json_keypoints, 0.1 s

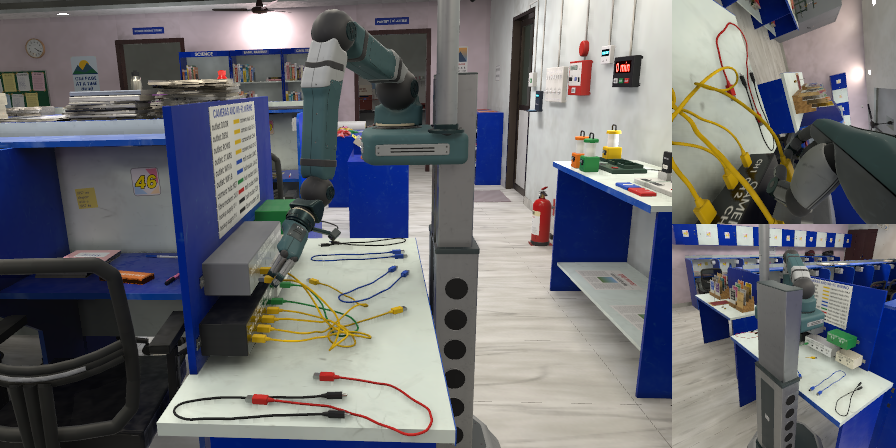R 327 503 146, 53 14 -84, -11 99 10, 0, tips 21 38 105, 20 61 108, 6 45 63. Base. Camera 75 1576 546, 10 -96 -24, -99 -10 -3
{"arm": {"points": [263.3, 485.8, 246.7, 327.7, 493.0, 145.3, 325.6, 513.0, 147.3], "thumb": [21.1, 37.6, 105.2], "index": [19.8, 61.0, 108.0], "middle": [6.4, 44.7, 63.0]}, "base": [0.0, 0.0, 0.000]}

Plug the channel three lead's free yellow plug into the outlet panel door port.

{"arm": {"points": [270.6, 483.6, 245.5, 334.7, 489.8, 143.8, 333.0, 509.6, 145.9], "thumb": [21.6, 51.0, 98.2], "index": [21.4, 44.1, 96.2], "middle": [6.3, 44.7, 63.1]}}
